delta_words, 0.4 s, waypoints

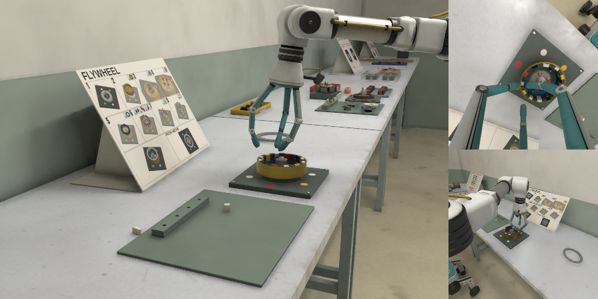R 126 286 1094, -14 99 -3, -33 -7 -94, 39, tips 0 -16 200, 13 8 200, -40 24 199. Base. Camera 356, 0 26 96, 100 0 0

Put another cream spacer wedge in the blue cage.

R left 69 up 8 near 141 cw 1 open 1t500500500i499499500m500500500 B500500500
